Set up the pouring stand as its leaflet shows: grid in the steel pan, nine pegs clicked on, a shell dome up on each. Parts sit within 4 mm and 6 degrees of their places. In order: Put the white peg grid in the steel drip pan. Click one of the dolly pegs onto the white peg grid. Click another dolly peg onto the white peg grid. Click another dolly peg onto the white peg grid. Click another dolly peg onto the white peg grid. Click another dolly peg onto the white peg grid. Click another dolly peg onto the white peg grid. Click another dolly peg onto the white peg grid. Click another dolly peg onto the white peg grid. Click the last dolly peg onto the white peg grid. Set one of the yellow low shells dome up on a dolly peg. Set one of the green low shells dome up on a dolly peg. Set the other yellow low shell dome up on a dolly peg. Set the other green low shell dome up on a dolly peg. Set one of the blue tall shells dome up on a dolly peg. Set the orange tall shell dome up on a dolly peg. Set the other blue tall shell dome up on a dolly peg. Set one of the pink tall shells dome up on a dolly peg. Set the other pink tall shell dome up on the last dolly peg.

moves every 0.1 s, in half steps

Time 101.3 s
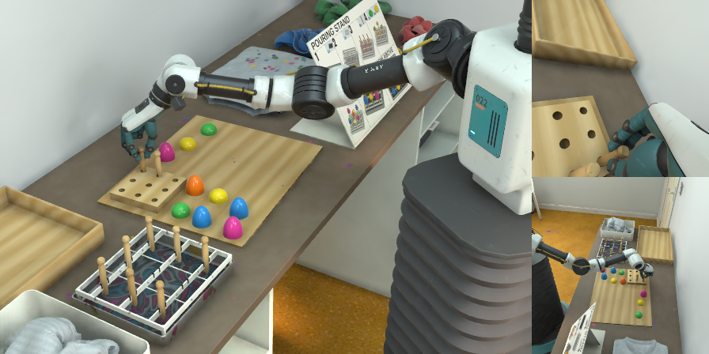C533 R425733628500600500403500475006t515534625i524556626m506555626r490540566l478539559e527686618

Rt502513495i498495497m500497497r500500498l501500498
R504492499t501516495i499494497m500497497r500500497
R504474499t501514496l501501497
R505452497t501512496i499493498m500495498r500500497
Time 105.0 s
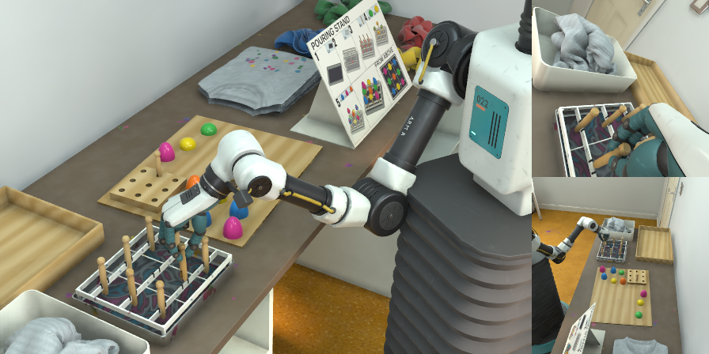C533 R462721523493600498404492473002t515539624i524556625m505555625r490542556l478542551e555713550

R504504501t502515495i497489496r500501499
R504506499
R502506498500500502500
R502506498
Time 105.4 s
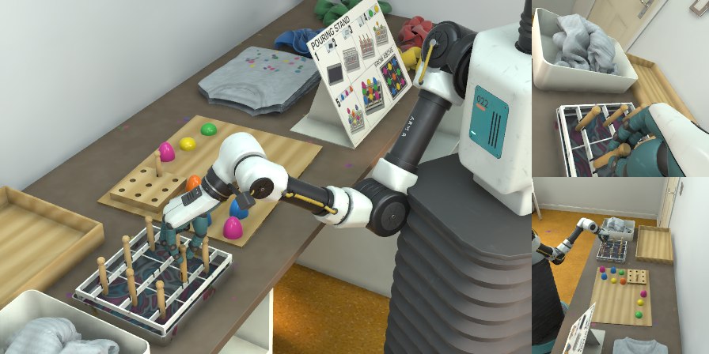C533 R462723524492600497404492472003t515538624i524557626m505555625r490543556l478542551e556714551

R504508499
R504508499
hold
hold
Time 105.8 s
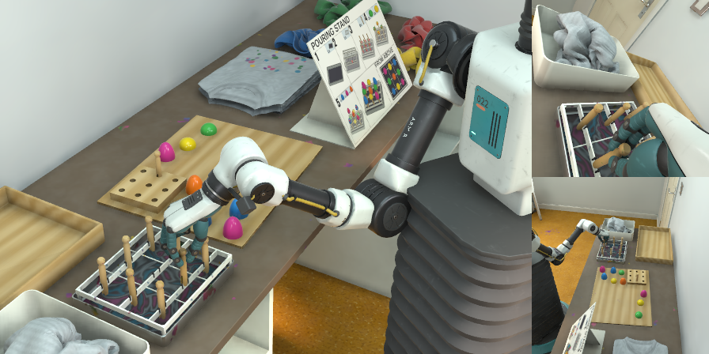C533 R462725523491600497404491472003t515538624i524557626m505555625r490543556l478542551e557715551

hold
R502504500
R502512500
R502516500
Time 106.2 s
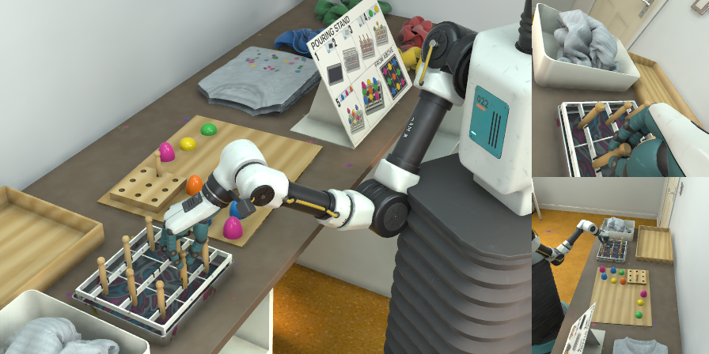C533 R462726523491600497404491472003t515538624i524557626m505555625r490543556l478542551e557715552

R502518500
R502520500t502516494i498491497
R502520500
R504522499
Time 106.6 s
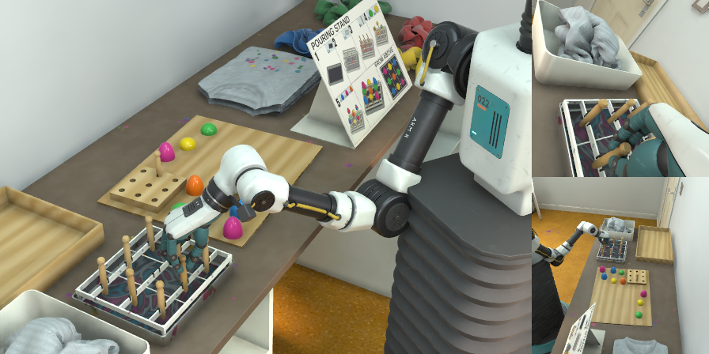C533 R462729523491600497404490472002t515539624i524557626m505555625r490543556l478542551e558716552

R504524499502500498500
R502518500
R502512500
hold
hold
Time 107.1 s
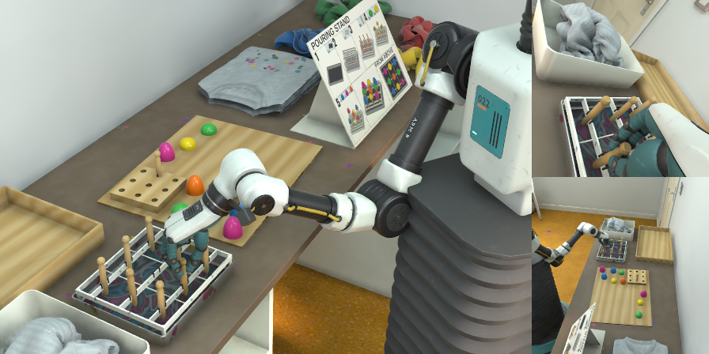C533 R462731523491600497404491472002t515539624i524557626m505555625r490543556l478542551e559716553

R502504500t501508497i499495498m500497498
R502498500t500499500i500499500m500499500
Rt500498500i500502500m500502500
R504494499t500496500i500504500m500504500
R504474499t500491500i499510500m500511500r500499502l500499501
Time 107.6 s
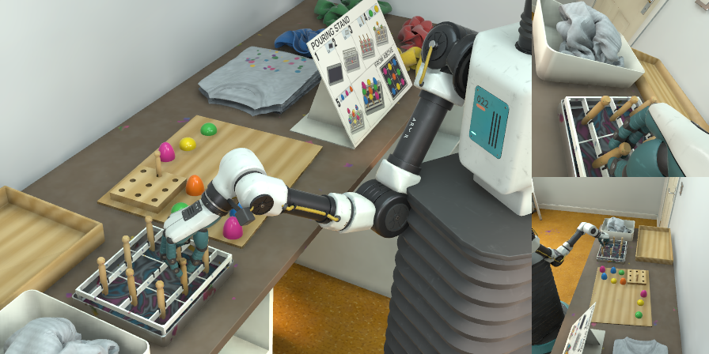C533 R462731523492600497404492472008t515536624i524560626m505557625r490543556l478542551e558716553

R502450502t500490500i500509499m501512500r501497503l501498505
R492434518t500493500i500505499m501508500r500498506l500499503
R478436540500498500500i500500499m501502500r500499504l501499505
R463448572500496498500i500499500r500500503l500499504
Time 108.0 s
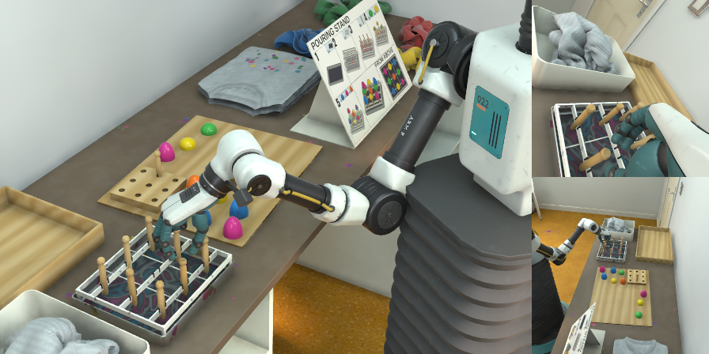C533 R460721527492600497404491472026t515527624i524567625m506568625r490540561l478540555e553714554

R456462594502494498500r500500502
R455474609502494498500r500500502l500499502
R458480612503494497500r500500502
R461484616503494497500r500500502l501500501
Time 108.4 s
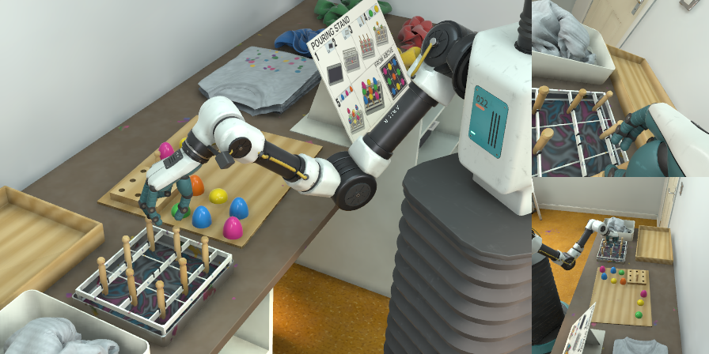C533 R451716547494600498405494468025t515527624i524567625m506567625r490540564l478539559e541712574

R465486617503494497500r500500502
R469490618503496497500r500500502
R472490619503496497500
R473492617503496497500
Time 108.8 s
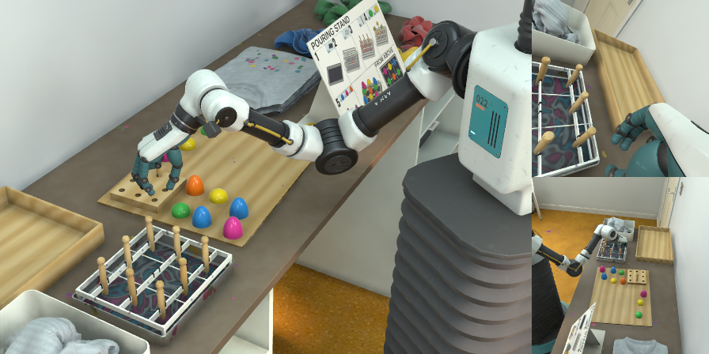C533 R445714570496600500407497465025t515527624i524567625m506567625r490540566l479539559e536706599

R476496618503496497500
R478502618503494497500
R478504620504494499500
R478508620502492498500
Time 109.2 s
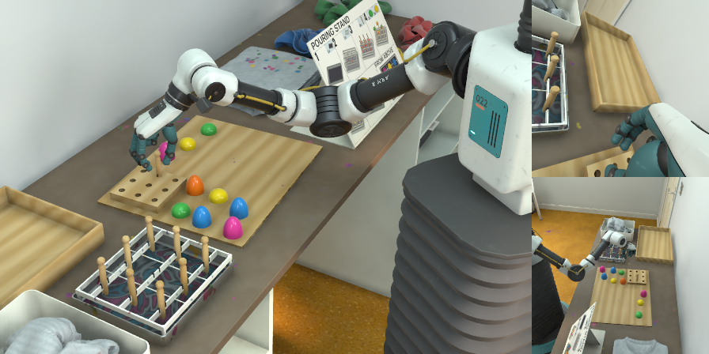C533 R440715594499600503408500461025t515527624i524567625m506567625r490540566l479539559e535696619

R478512620500490498500
R482520617498488498500
R486532608496488499500
R492546582496490501500
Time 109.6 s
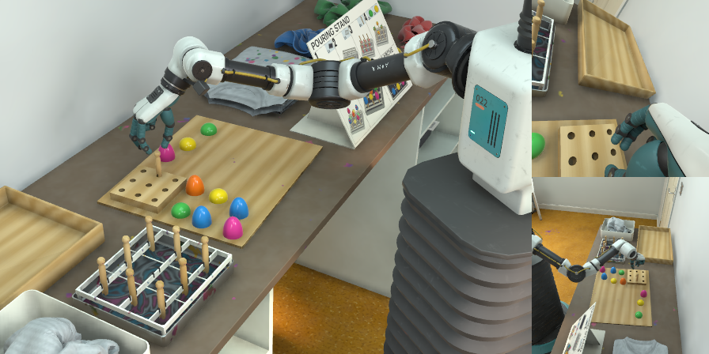C533 R436720617500600501411501454025t515527624i524567625m506567625r490540566l479539559e536686630

R495558550
R501562520
R503556505
R504534499500500500500
